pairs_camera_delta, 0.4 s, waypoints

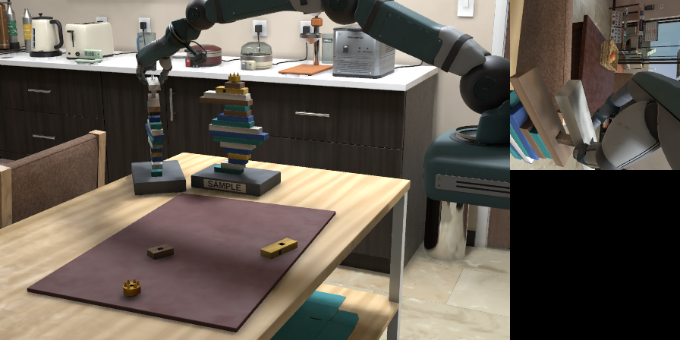R -259 -228 1716, -13 57 81, -98 6 -20, 12, tips 15 27 124, 16 64 125, 6 45 63. Base. Camera 526, -1 -96 -27

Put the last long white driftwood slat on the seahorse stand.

position x=-1 y=+9 z=+4 rotation rx=-0.1 ry=+0.0 rz=+0.1 grip=-12 thumb thumb_x=+2 thumb_y=+20 thumb_z=-6 index index_x=+3 index_y=-19 index_z=-7 middle middle_x=+0 middle_y=-1 middle_z=+1 | base forward=+0 left=+0 turn_left=+0.0
